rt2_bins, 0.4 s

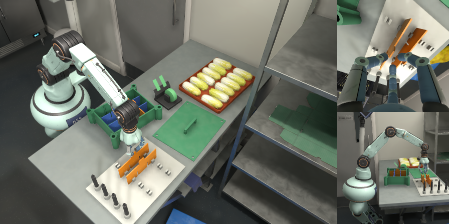R 553 -31 143, 0 0 -100, 100 -3 0, 26, tips 0 -21 146, 18 11 146, -18 10 147. Base. Camera 1104 -469 1152, -42 53 -74, 78 63 1

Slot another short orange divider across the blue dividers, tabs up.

0 129 128 119 128 128 128 208 128 128 128 128 128 128 128 128 128 128 128 128
